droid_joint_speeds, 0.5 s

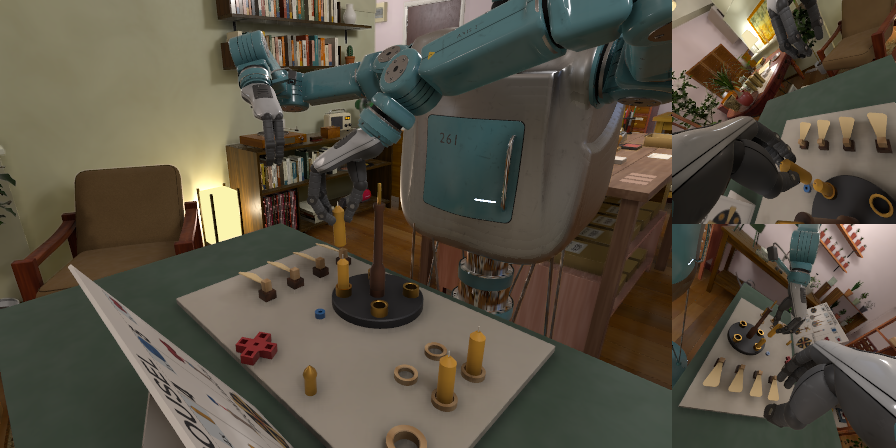R joints 59 73 -36 120 103 -75 -22, 407 -268 229, 0 0 -100, 42 91 0, 35, tips 15 22 124, 21 72 125, 4 72 125. L joints 114 17 -110 113 64 -49 64, 439 -45 171, 0 0 -100, -71 71 0, 10, tips 16 -33 124, 24 -59 126, 7 -58 126. Torso joints 301. Base. Camera 842 393 382, -63 -69 -36, -74 68 -2

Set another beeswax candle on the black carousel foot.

[0.00, 0.00, 0.00, 0.00, 0.00, 0.00, 0.00, 0.63, 0.000, 0.000, 0.000, 0.000, 0.000, 0.000, 0.000, 0.000, 0.000, -0.20, -0.08, -0.11, 0.48, -0.62, -0.32, 0.68, 1.00, 0.002, -0.012, -0.008, 0.000, 0.006, -0.002, 0.000, 0.006, -0.004, -0.001, 0.000, 0.000, 0.000]
